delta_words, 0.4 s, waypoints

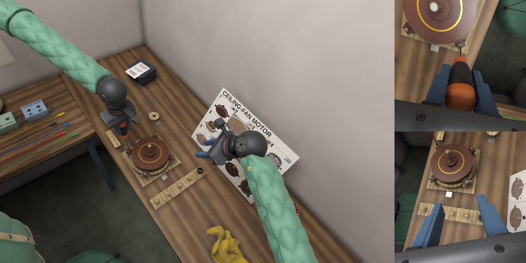R 92 698 407, -55 76 36, 53 -1 85, 46. L -206 765 514, 0 100 0, -74 0 -68, 29. Base. Camera 1801, 9 82 56, 99 -10 0

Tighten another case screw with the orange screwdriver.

R down 1 tipaway 0 L left 1 down 1 away 1 ccw 51 close 10 B500500500
